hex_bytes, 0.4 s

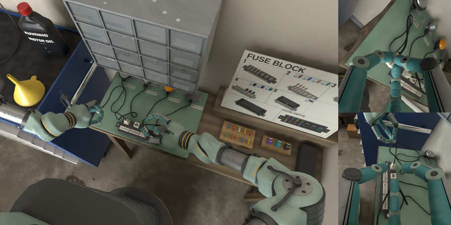R -82 766 273, -82 37 44, 55 28 79, 29, tips 0 -23 146, 19 12 146, -19 11 146. L -299 847 372, 37 73 57, 39 -68 62, 7, tips 0 8 143, 13 -4 145, -13 -4 144. Base. Camera 1721, -1 92 39, 100 1 0

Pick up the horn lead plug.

82481F8338697FF79FCBD8008008008008008008008008005779627A461B42DC05FF68008008007F27F880080E7FC800800800800
